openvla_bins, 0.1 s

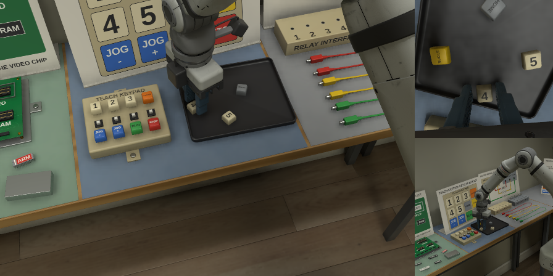R -22 -69 858, 1 58 82, 57 67 -48, 29. Camera 685, -2 -57 -82

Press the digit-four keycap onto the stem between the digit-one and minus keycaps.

128 128 128 129 128 128 66
